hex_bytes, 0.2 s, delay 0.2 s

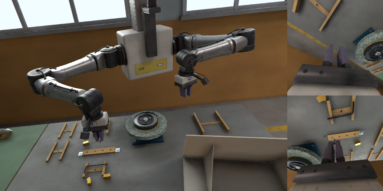R -228 502 571, 0 100 0, -100 0 -7, 8. L 166 448 777, 1 100 0, -85 0 -53, 16. Base. Camera 627, -4 49 87, 100 9 0

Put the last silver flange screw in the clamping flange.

7065F87BC8037FD624FFF800800800800800800D4E800800800
